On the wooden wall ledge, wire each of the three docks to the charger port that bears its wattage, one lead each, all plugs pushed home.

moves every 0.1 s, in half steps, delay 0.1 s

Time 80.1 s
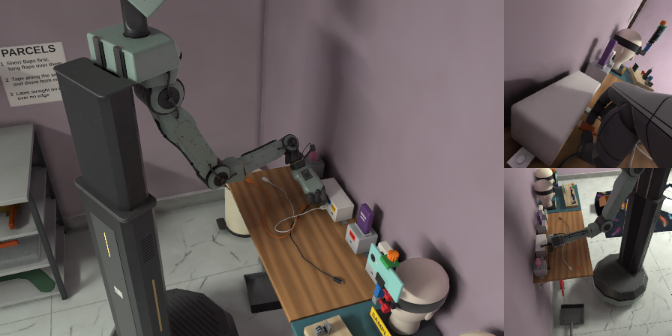C536 R578801601525597497543487411005t522538628i524569631m508554576r487551568e478747577

Rt503511496i502490495
hold
R506502503502502500500t503513495i502488494
R506502503506516501500t504519491i504483490m500500501
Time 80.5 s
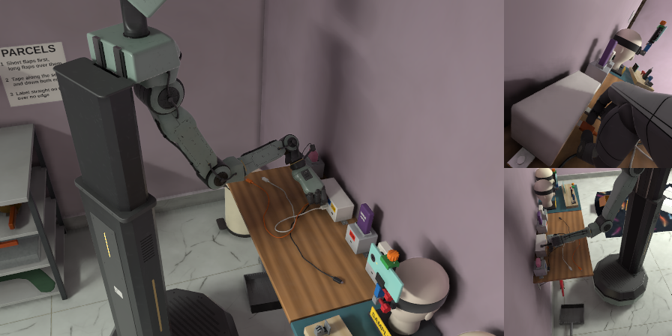C536 R578801601525597497543487411005t522538629i524569631m508554576r487551568e478747577

R504502502508530503500t504520490i504482489
R506502503507528505500i504481489
R506502501505520505500m500500499
R507502505
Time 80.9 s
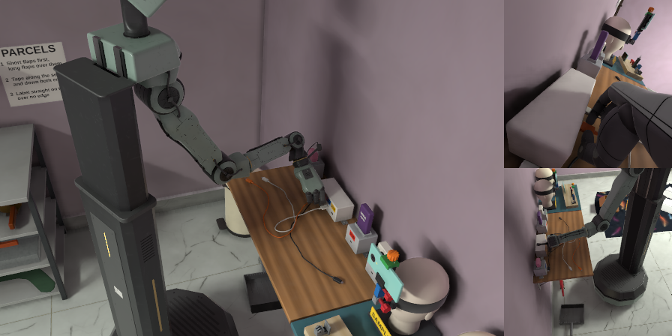C536 R579801601523597498528491404004t521538628i524569631m508554577r487551568e483744580

R507502507502504502500
R512502503
R514504498
R514504504
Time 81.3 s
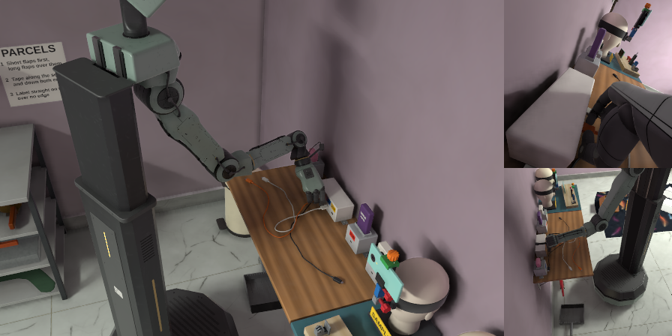C536 R579801601522598498523493403004t520539628i524569632m508554575r487551568e485743582

R513504510500500500500
R515504508498500500500
R518504504494498497500
R517506506492498497500t508519491i504481487
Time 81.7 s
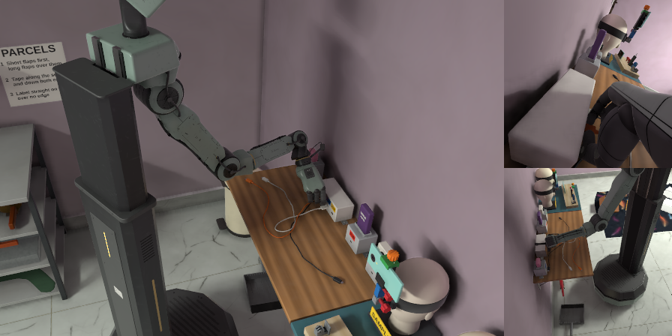C536 R580801601523597496523491403004t519539628i524569632m508554575r487551568e486742582

R517504508494500497500t506519491
R517504508
hold
hold
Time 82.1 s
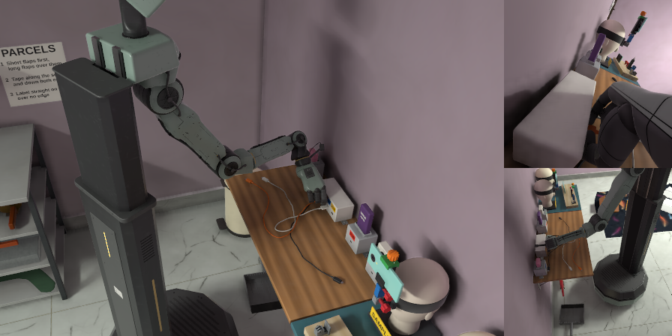C536 R581801602525597493523487404003t518539628i525569632m508554575r487551568e487741584

R513504508
R513504510
hold
R515504508
hold
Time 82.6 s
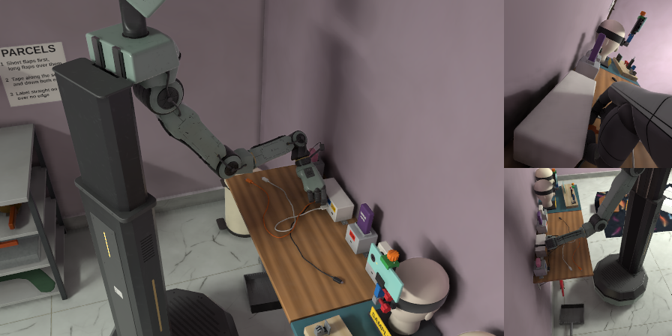C536 R581801602524597493523487404003t518540627i525570632m508554575r487551568e487741584

hold
R508504503t503509496i502489494
R500504500t500499500i500499500
R500504500i500501500
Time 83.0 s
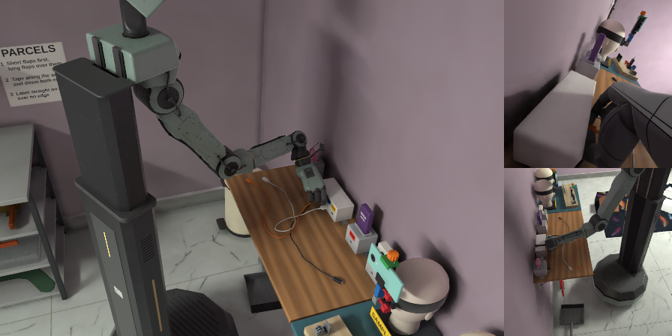C536 R581801602525597493523487404003t518539627i525569632m508554575r487551568e487741584

Rt500499500
R502502500498500502500i500501500
Rt501498500i500501500
Rt501494501i500505500m500500501r500500501
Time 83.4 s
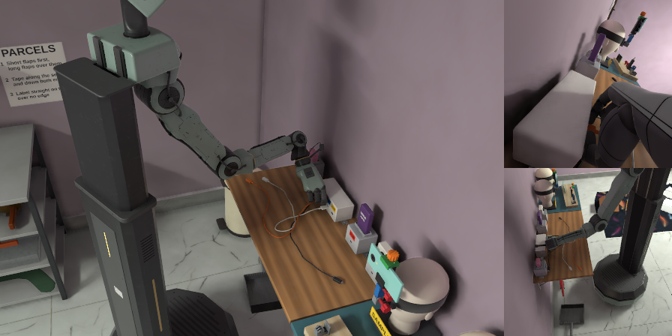C536 R580801602524597493523487404005t517538627i524571632m508554575r487551568e487741584

Rt503493502i499508499m500499506r500498505
Rt503497501i498508498m500498509r500497508
Rt503501501m500498509r500498508
R496500498t502503500m500500507r500499506
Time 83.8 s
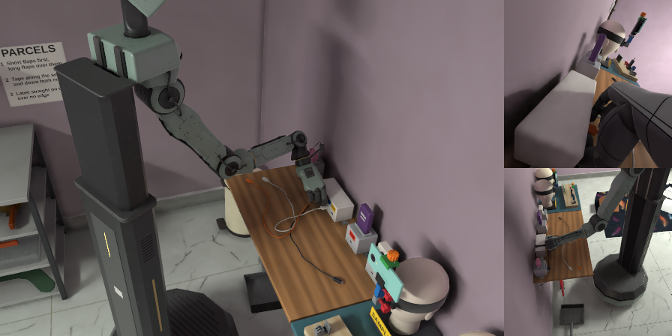C536 R581801602524597492523486404014t520532628i523578630m508552583r487549574e487741584

R483492494t501503500m500501505r500500504
R465484488
R442484481i500498501
R428486477i500497501
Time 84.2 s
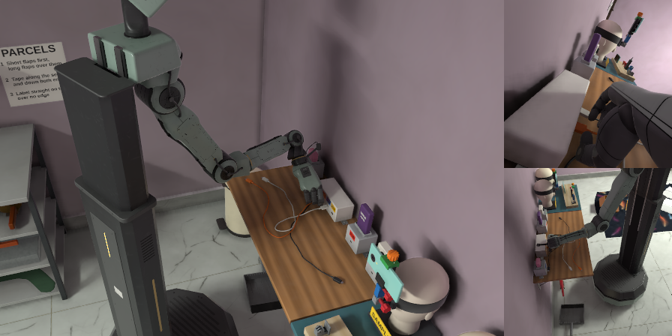C536 R577800600524597492523487404012t522535629i523580630m508553589r487548579e483744581

R452492484
R485498494i500498500
R500502500
hold
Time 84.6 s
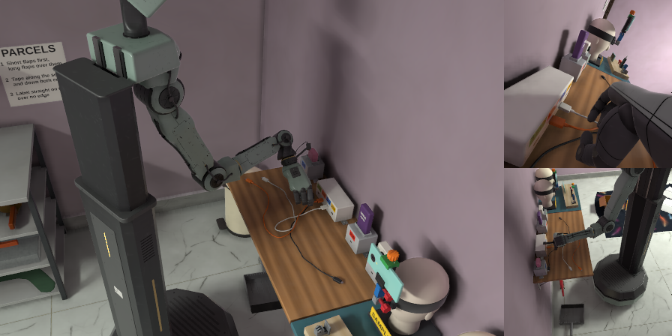C536 R567798597524597492523487404010t522536629i523577631m508553589r487548579e474749576

hold
hold
hold
R500500502
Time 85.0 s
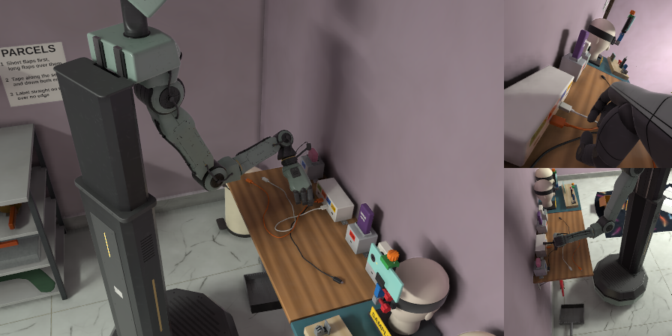C536 R567798597524597492523486404010t522536629i523577631m508553589r487548579e474749576

hold
hold
hold
R512508503497500492500t500502500i500496500
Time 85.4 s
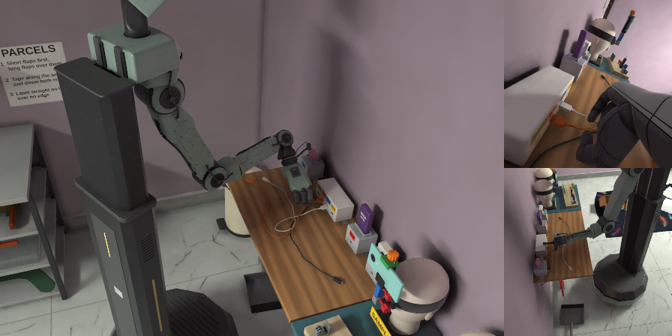C536 R567798597524597492523486404010t522536629i523577631m508553589r487548579e474749576

R525516507494500485500t500504500
R531518510492500483500
R529518509492498485500t500503500i500498500
R523514507495498489500t500499499i500498499
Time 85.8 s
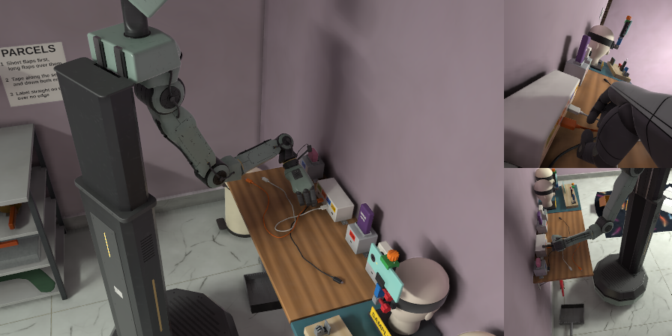C536 R572801598534593487522479405005t522539629i524573631m508553589r487548579e476747579

R518508504t501502498i501494497m500500498r500500498
R508504501t500499500i500500499m499500501r500500501
Rt500501500i500499500m499500501r500500501
Rt500501502i499503502
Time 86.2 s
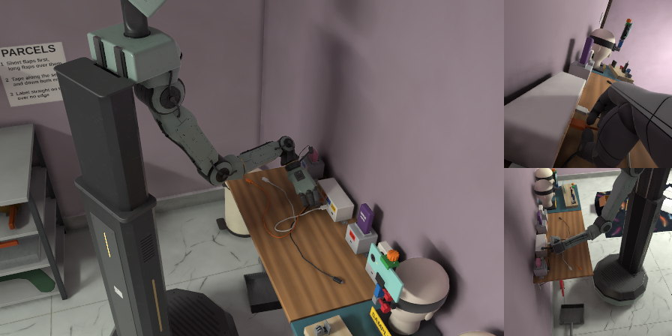C536 R576803599537592486521477405002t522540628i524570629m508553589r487548579e479746581

Rt500501501
Ri500499501
Ri501495500
hold
Ri501495500
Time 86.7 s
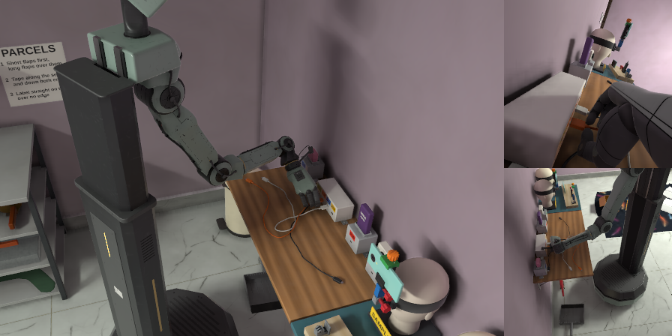C536 R575802599537592487522478405001t522541629i525569631m507553589r487548580e478746580

Ri500495500
Rt500503499i500497499
Rt501509497i501493496m501500497r500500497
Rt501511496i502492495m501500496r500500496
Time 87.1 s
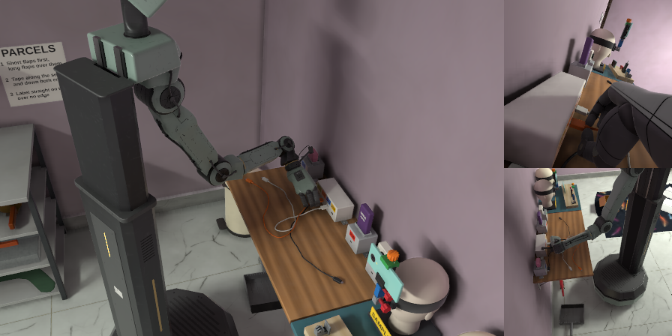C536 R575802599537592487521478405000t522541628i525565631m508553589r487548580e478746580

hold
Rm500500496r500500497
Ri501492496m500500496r500500497
Rm500500496r500500497
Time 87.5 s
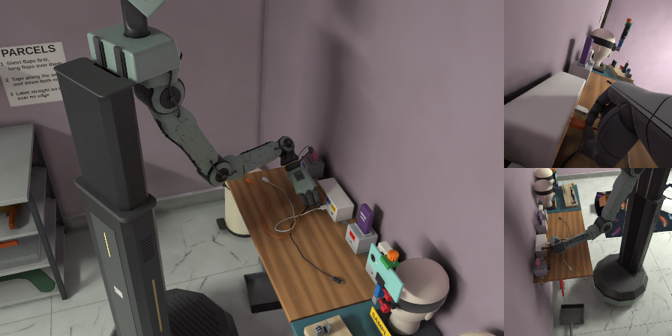C536 R575803599537592487522477405000t522545628i526564630m508553584r487549575e478746580

Rm500500496r500501497
R502500500t501508496m500500496r500501497
R506500503
R507500505t501509496i501491495m500501497r500501497
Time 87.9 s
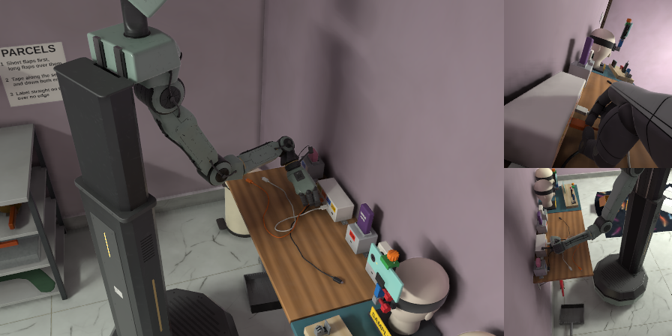C536 R575803599537592486521477405000t522545628i525564631m508553579r487549571e478746580

R511500507t502511495i502489494r500501497
R513500508t503513494i503487493m500501498
R515498508t503514493i502485491r500502498
R519498510t503516492i502484490
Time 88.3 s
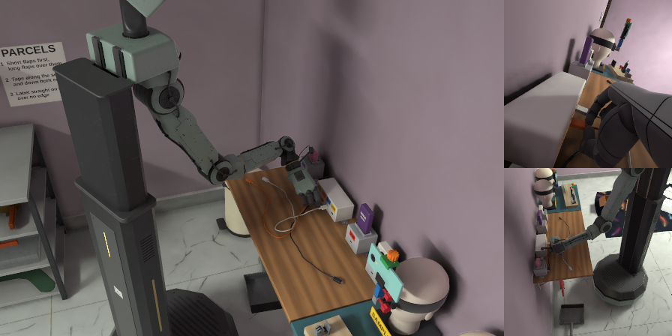C536 R576803599537592486521477405000t521546628i527564631m508554576r487550568e479745581

Rt505517491i504482489
R517500508
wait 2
R508500503
R498500500
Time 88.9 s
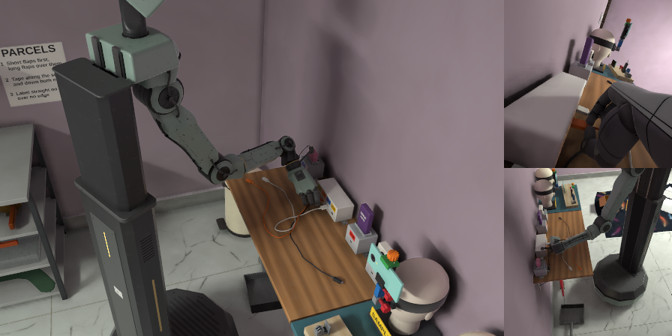C536 R576803599537592486521477405000t520547627i525564631m508554576r487552567e480745581

R498500500500500502500
hold
hold
Rt504515492i504485490m500500501r500499501
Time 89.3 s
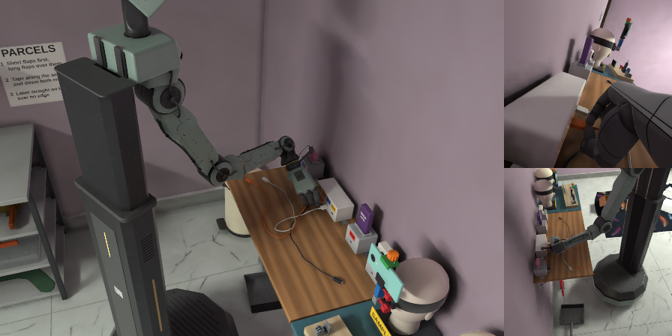C536 R576802599537592487521478405000t521546627i525564631m508554576r487552567e479746581

Rt502505496i501496495m500499506r500498505
Rt501494500i499508499m499500508r500498507
Rt501490501i498512500m500499508r500496509
Rt501489502i498513501m500500504r500498508
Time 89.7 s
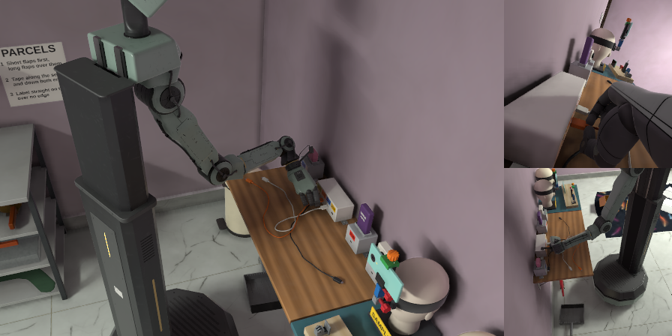C536 R576803599537592487521478405000t521545627i525566630m508553581r487550571e479746581

Rt501491503i499507501m500500503
Rt501497501i500502500m500500505
Rt500501500i500499500
hold
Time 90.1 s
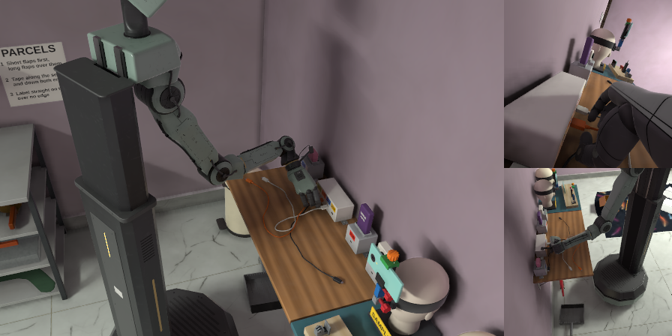C536 R576802600537592487521478405012t522534629i523578631m508553587r487548579e479746581

hold
R500498500
hold
hold
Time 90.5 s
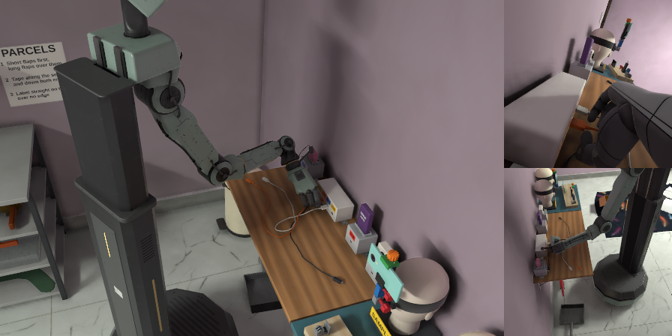C536 R576802599537592487521478405010t522536629i523577631m508553590r487548579e479746581

hold
R494492497
R487484494
R477482491
R471486491
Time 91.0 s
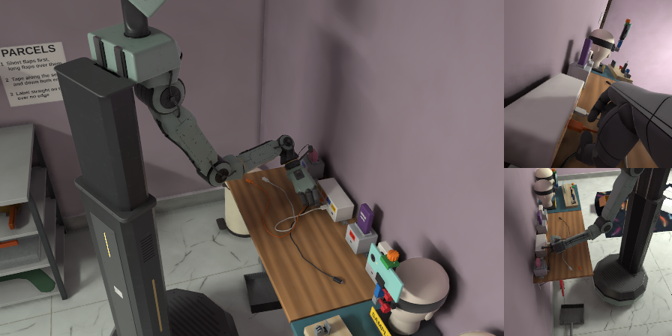C536 R575801599537592487521478405010t522536629i523577631m508553590r487548579e477747580

R481492494
hold
hold
hold
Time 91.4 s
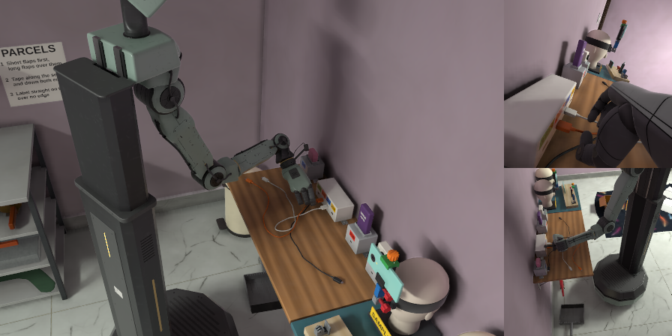C536 R570798597537592487521478405010t522536629i523577631m508553590r487548579e474749577

hold
hold
R486476502502496500500t500498500i500502500
R469456506504492502500
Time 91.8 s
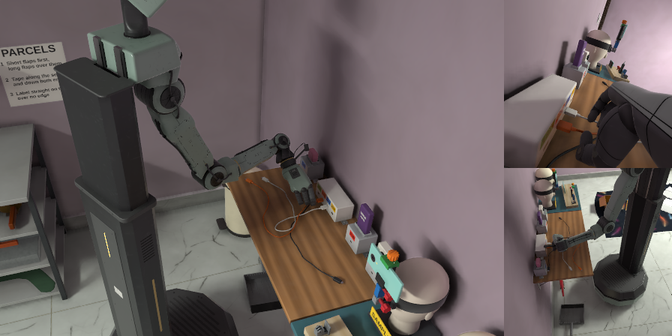C536 R570798598537592486521478405010t522536629i523577631m508553590r487548579e474748577

R458462529505486505500t500498500
R455478557507480507500
R467496577509478507500
R488506585509478507500
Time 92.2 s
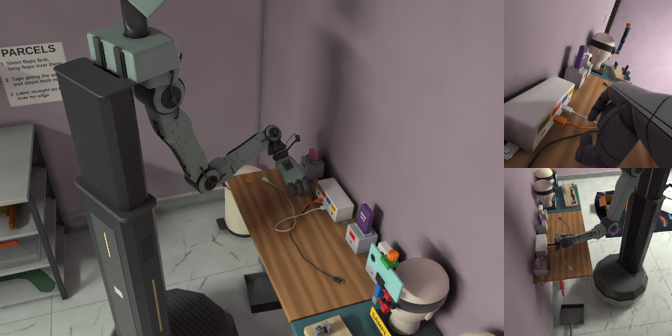C536 R563791603535593493530482406013t522534629i523579631m508553590r487548579e467751575

R514510586509476509500
R535512583509474509500
R535516579509474509500
R528520572507472509500
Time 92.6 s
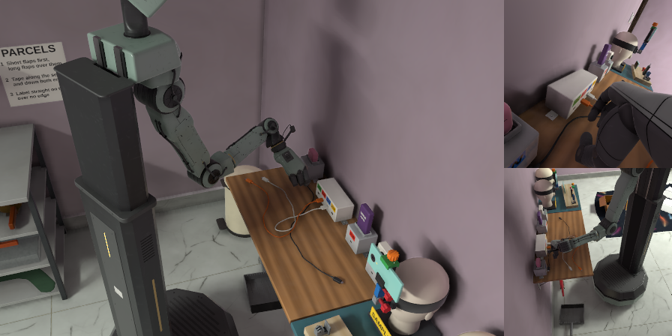C536 R562793622530595505547490412013t522534629i523579631m508553590r487548579e471748581

R516518552505470507500
R505512527504468502500
R500506514504466500500
R499506510502466500500
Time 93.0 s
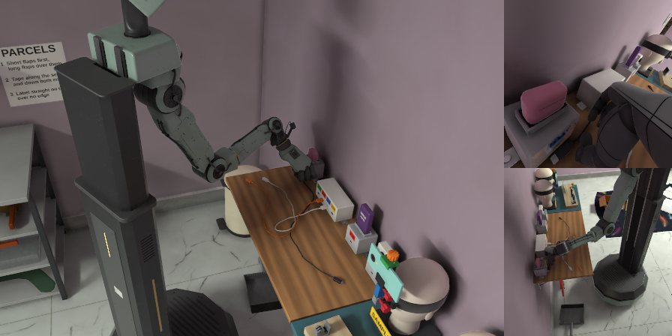C536 R567797636521597515568496426013t522534629i523579631m508553590r487548579e473747584

R501506508502466502500
R501506508502470502500
R501502506502482500500
hold
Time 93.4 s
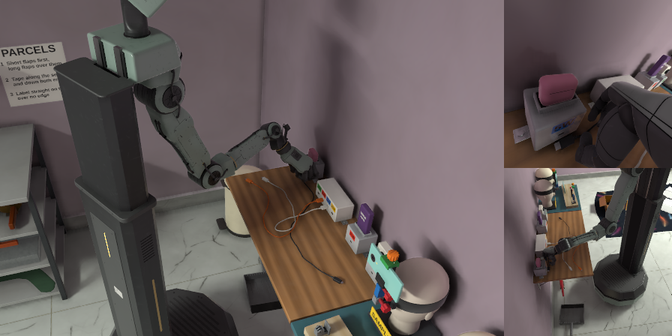C536 R567798639515597520584498446013t522534629i523579631m508553590r487548579e470749579

hold
hold
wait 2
R500502500
hold
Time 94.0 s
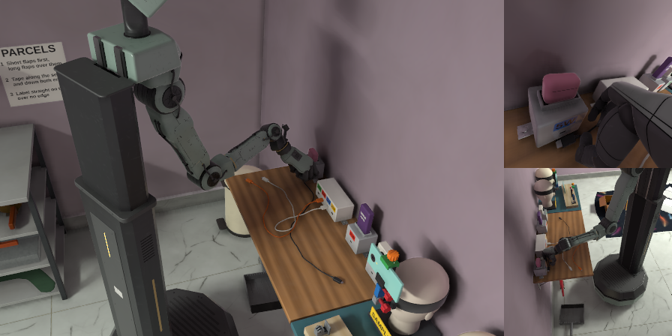C536 R567798639515597521585498448013t522534629i523579631m508553590r487548579e470749578

hold
R502500500
hold
hold
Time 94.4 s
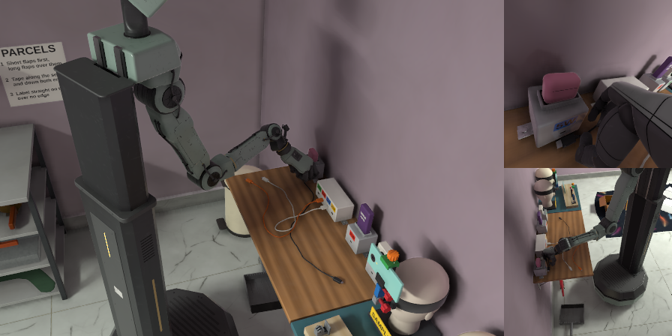C536 R567798639515597521585498448013t522534629i523579631m508553590r487548579e470749578

R505516495
R509532491
R507534493
R502528498
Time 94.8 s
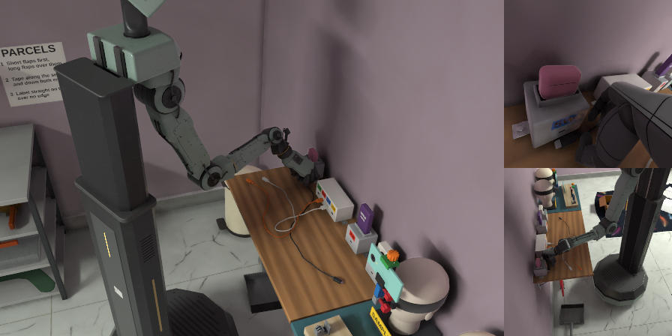C536 R568802638515597521585498448013t522534629i523579631m508553590r487548579e470749578

R500522500
R500514500
hold
hold
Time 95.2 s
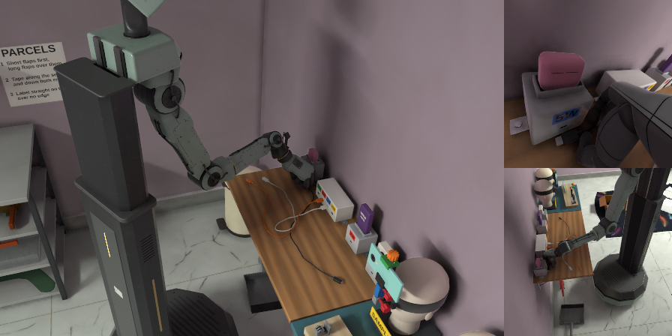C536 R568807638515596521585498448013t522534628i523579631m508553590r487548579e470749578

R500504500t500503500i500496500
Rt500505500i501495500
Ri501495500
Ri501495500
Ri500495500
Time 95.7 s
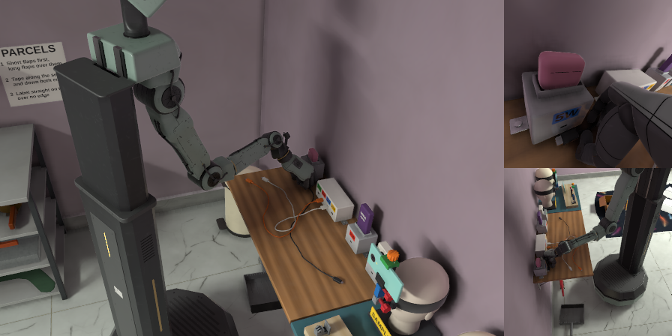C536 R568807638515596522585498448007t523537628i524574631m508553590r487548579e470749578

Ri500495500
Rt499502501i500495500
Rt500503501i501495500
Rt500504501i501495500
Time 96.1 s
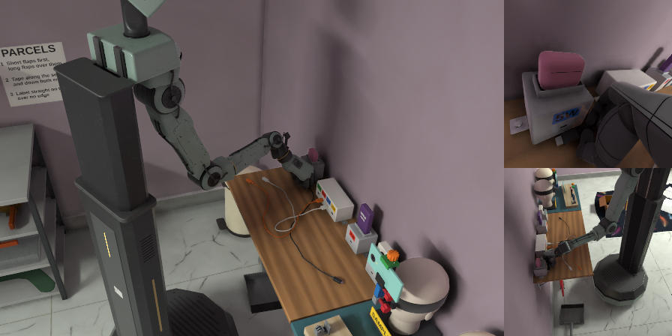C536 R568807638515596522585498448003t523539628i524568631m508553590r487548579e470749578

Rt500504500i501495499
Rt499504500i500495499
Rt499504500i500495499
Rt500504500
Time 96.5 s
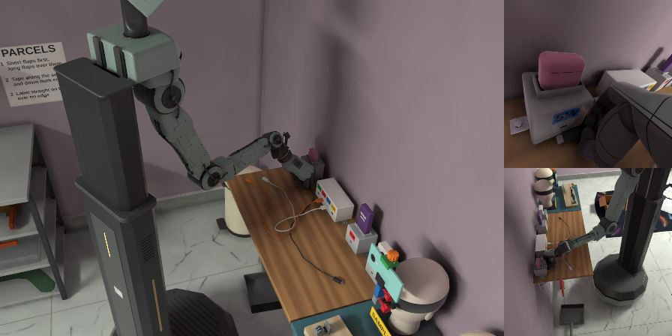C536 R568807638515596522585498448000t523542629i525563631m508553590r487548579e470749578

Rt499500500i500499500
Rt500504498i501496497m500499499r500500499
Rt501508496i502492495m500499496r500500497
Rt501511495i502490494r500500496
Rm500500496
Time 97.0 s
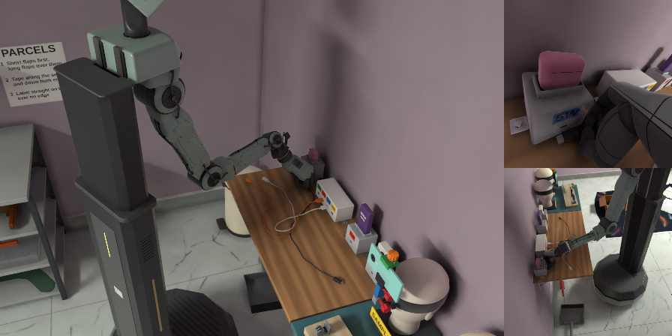C536 R568807638515596522585498448000t523543628i526562631m508552588r487548578e470749578

Rm500500496r500500497
Rm500500496r500500497
Rm500500496r500500497
Rm500500496r500501497
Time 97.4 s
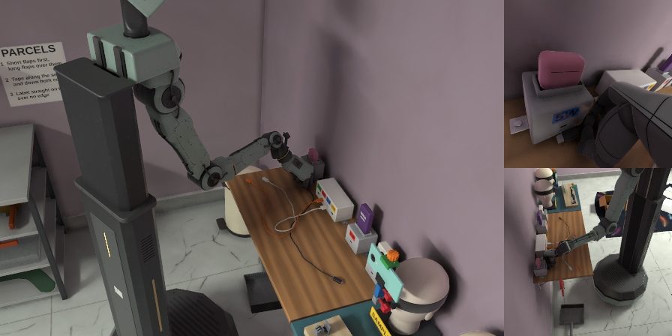C536 R568807638515596521585498448000t523544628i526561630m508552583r487548574e470749578

Rm500500496r500501497
R495502495m500500496r500501497
R481502492m500501497r500501497
R463502486500502500500t500510495i501491494r500501498
